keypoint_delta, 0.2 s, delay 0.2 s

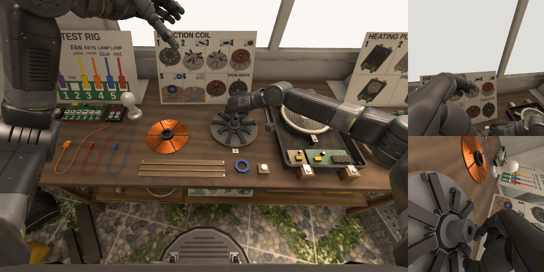R 126 531 508, 0 86 51, -100 0 1, 19, tips 16 23 124, 15 70 125, 6 44 74, -10 40 66, -21 39 60. L -60 163 407, 73 68 9, -1 14 -99, 96, tips 15 12 123, 21 -106 124, 4 -106 125, -13 -107 122, -28 -104 102. Base. Head 0 52. Camera 584, 0 81 59, 100 0 0

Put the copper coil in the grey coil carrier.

R499449500496500501505500501t499502500i500499500m500500500r500500499l500500500 L500500500500500500500500500 B500500500
